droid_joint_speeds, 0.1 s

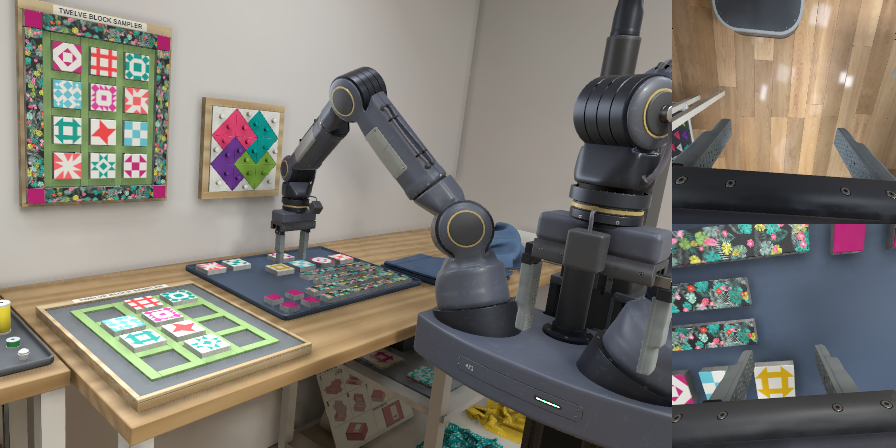R joints 49 28 -51 89 28 54 -16, 98 -659 67, 0 0 -100, 100 0 0, 64. L joints -16 15 1 100 -20 72 25, 415 163 229, 0 0 -100, 0 100 0, 110. Torso joints 502. Base. Camera 955 332 421, -70 -69 -19, -71 70 9

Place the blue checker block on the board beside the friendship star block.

[0.80, 0.32, 0.21, -0.57, 0.27, 0.29, -0.45, 0.42, 0.00, 0.00, 0.00, 0.00, 0.00, 0.00, 0.00, 0.00, 0.000, 0.000, 0.000, 0.00]
